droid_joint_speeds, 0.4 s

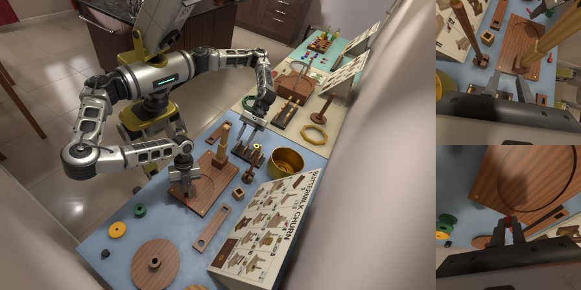R joints 90 37 -104 116 -118 85 -69, 438 -153 846, 34 -19 -92, 47 88 -1, 15. L joints 92 66 -96 113 -66 53 -36, 429 163 931, 14 -62 -77, -96 -27 5, 34. Torso joints 358. Base. Camera 749 -394 1581, -42 52 -74, 68 72 12

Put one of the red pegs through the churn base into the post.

[-0.07, -0.53, 0.00, 0.34, -0.12, 0.08, 0.10, 1.00, 0.39, -0.82, -0.40, -1.13, -0.30, 0.92, 0.25, 0.73, -0.002, 0.000, 0.000, 0.000]
